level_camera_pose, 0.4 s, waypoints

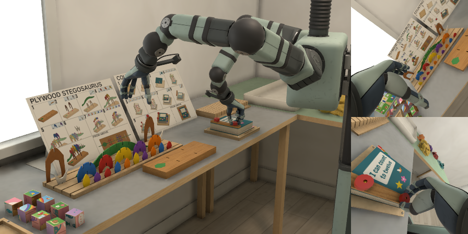R 258 624 1946, 0 100 -1, 88 0 48, 19, tips 12 22 104, 20 54 105, 5 53 105, -9 36 47. L -113 369 1390, 0 100 -1, 68 -1 -73, 81, tips 13 10 103, 18 -89 104, 3 -89 105, -11 -90 102. Base. Camera 694, 0 30 96, 100 0 0
R565656736500600499588500548019t500500500i500500500m500500500r500500500 L472592598500600499568499427081t500500500i500500500m500500500r500500500 B500500500

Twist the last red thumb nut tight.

R565656736501600499599499490004t503513496i499494498m500494498
